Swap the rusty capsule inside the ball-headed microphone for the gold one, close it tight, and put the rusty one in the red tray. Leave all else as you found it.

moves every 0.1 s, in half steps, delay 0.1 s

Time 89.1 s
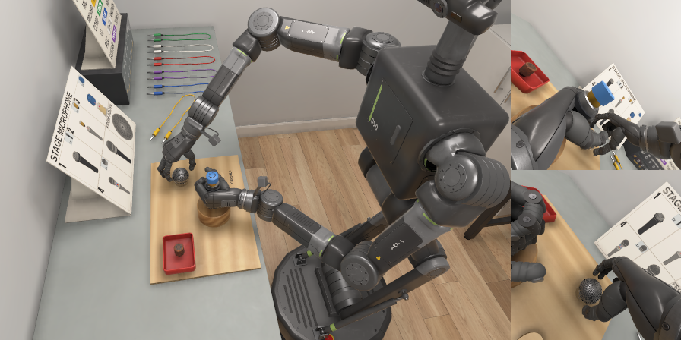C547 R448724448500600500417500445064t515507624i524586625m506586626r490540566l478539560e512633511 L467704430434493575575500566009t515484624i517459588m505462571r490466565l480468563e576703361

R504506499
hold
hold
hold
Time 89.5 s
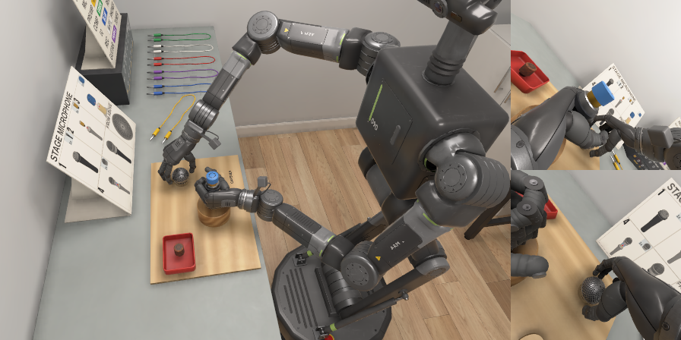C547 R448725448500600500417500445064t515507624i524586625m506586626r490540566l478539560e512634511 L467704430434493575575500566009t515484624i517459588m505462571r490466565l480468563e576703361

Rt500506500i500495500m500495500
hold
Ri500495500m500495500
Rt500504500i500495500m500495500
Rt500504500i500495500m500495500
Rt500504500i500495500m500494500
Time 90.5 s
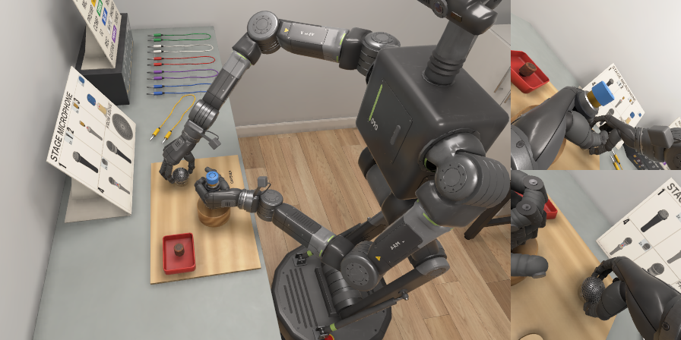C547 R448725448500600500417500445049t515515624i524578625m506578625r490540565l479539559e512633511 L467704430434493575575500566009t515484624i517459588m505462571r490466565l480468563e576703361

R501484498r500500497
R503466497t501522496i499488499m500488498r500500497l501501497
R506434494
R510406491r500500497
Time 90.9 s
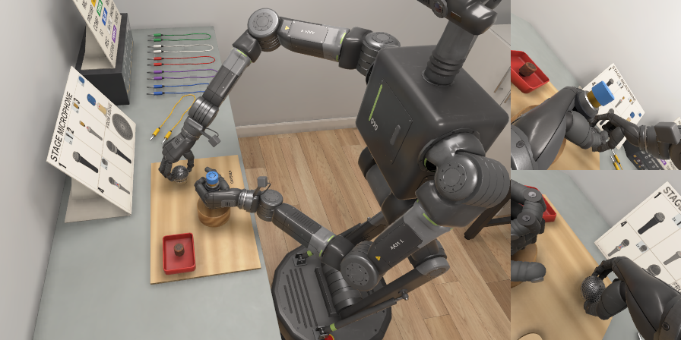C547 R448717448500600500417500445047t515516624i524578626m507577626r490540561l479540555e512630512 L467704430434493575575500566009t515484624i517459588m505462571r490466565l480468563e576703361

R514380485500498500500i499488498r500501497l500500498e512426517
R521370479502496499500e516424518
R532366467502492499500r500501497l500500498e517428514
R545372455500490500500
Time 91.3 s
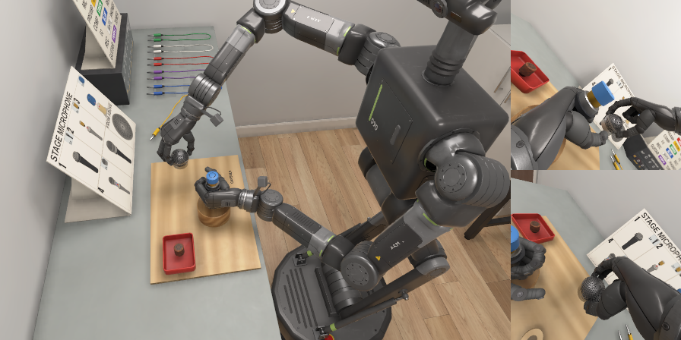C547 R452695444500600500418500443047t515515624i524578625m507577626r490541558l479540553e515616516 L467704430434493575575500566009t515484624i517459588m505462571r490466565l480468563e576703361

R557384441499488498500
R568402429499486498500m499489497r500501499l500501499
R580428417502484499500
R585458414500484500500e494464466
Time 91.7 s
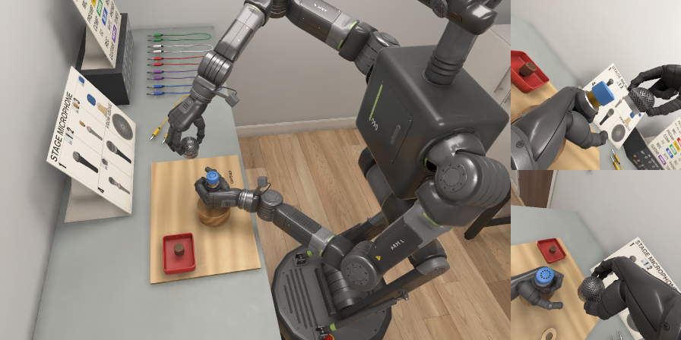C547 R467674429500600500425500434047t515515624i524578625m506577626r490542557l478541551e517606515 L467704430434493575575500566009t515484624i517459588m505462571r490466565l480468563e576703361

R578494420500486500500r499501499l500501499
R564520435499488498500
R542528458499492498500
R521524481500496500500
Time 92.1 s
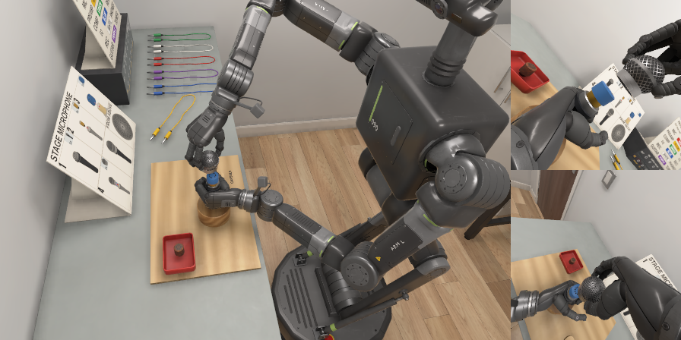C547 R477678418500600500429500429047t515515624i524578625m506577625r490542556l478542551e514604508 L467704430434493575575500566009t515484624i517459588m505462571r490466565l480468563e576703362

R508512493
hold
hold
hold
R502500499
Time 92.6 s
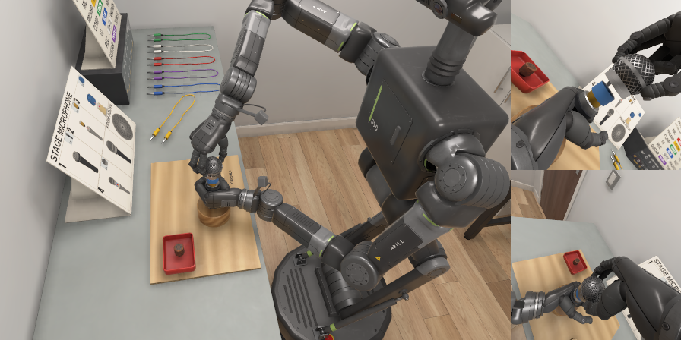C547 R478679418500600500430500429047t515515624i524578625m506577625r490542556l478542551e513605507 L467704430434493575575500566009t515484624i517459588m505462571r490466565l480468563e576703362

R502504499
R502506499
R502508499
R501508498
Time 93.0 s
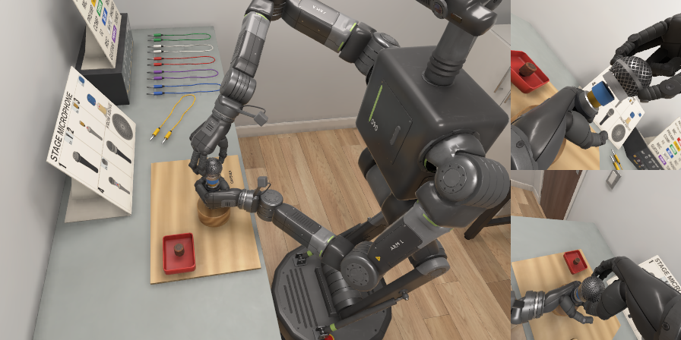C547 R478680418500600500430500429047t515515624i524578625m506577625r490542556l478542551e513606507 L467704430434493575575500566009t515484624i517459588m505462571r490466565l480468563e576703362

R501510498
R503510497
R504510499
R504508499
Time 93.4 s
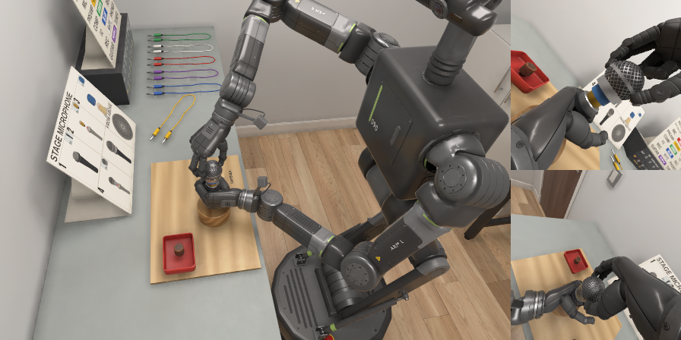C547 R478683418500600500430500429047t515515624i524578625m506577625r490542556l478542551e513607507 L467704430434493575575500566009t515484624i517459588m505462571r490466565l480468563e576703362

R502508499
R502508499
R503510497
R503510497
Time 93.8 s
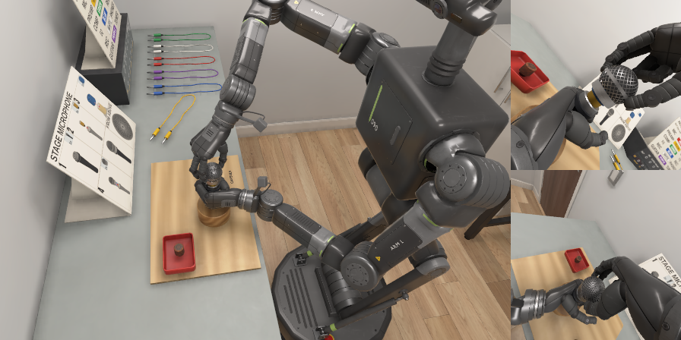C547 R478685418500600500430500429047t515515624i524578625m506577625r490542556l478542551e512608507 L467704430434493575575500566009t515484624i517459588m505462571r490466565l480468563e576703362

R503510497
R502510499
R504508499
R502508499
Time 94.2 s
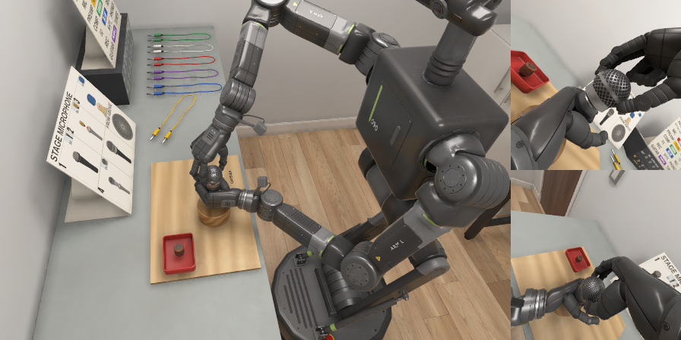C547 R478688418500600500430500429047t515515624i524578625m506577625r490542556l478542551e512610507 L467704430434493575575500566009t515484624i517459588m505462571r490466565l480468563e576703362

R502508499
R502510499
R503510497
R503510497
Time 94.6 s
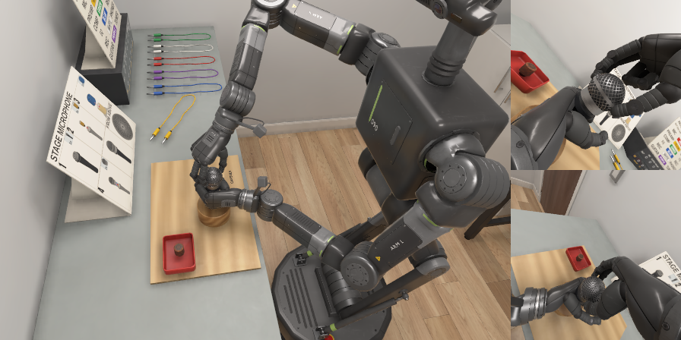C547 R478690418500600500430500429047t515515624i524577625m506577625r490542556l478542551e511611506 L467704430434493575575500566009t515484624i517459588m505462571r490466565l480468563e576703362

R503508497
R504506499
R504496499 L502496499500500500500
L502496499
